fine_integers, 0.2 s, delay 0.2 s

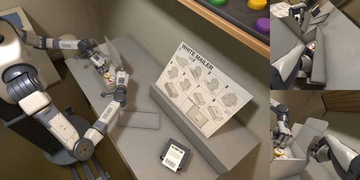R 532 -146 129, 46 61 -65, 39 51 76, 2, tips 15 38 124, 23 53 125, 6 56 125, -10 40 66, -21 39 60. L 468 42 19, 5 -13 -99, -33 93 -14, 3, tips 15 -38 124, 24 -56 126, 7 -56 125, -10 -40 66, -21 -39 59. Base. Camera 192 -782 997, 33 46 -82, 82 -57 0
53248,-14632,12858,8433,24918,11547,208,1489,3766,12428,2333,5334,12461,596,5615,12545,-958,3999,6629,-2141,3908,5969,46816,4187,1913,-5285,30649,-2140,301,1518,-3810,12434,2379,-5629,12572,655,-5592,12534,-974,-4005,6646,-2150,-3923,5938,0,0,0

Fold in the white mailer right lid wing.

53223,-12910,12690,10229,23691,11007,502,1484,3781,12425,2481,5860,12576,596,5632,12553,-959,4000,6643,-2129,3907,6032,46782,4232,635,-5292,30691,-2128,869,1214,-3199,12544,2401,-5664,12539,654,-5568,12465,-978,-4001,6651,-2091,-3927,5900,-2,16,1
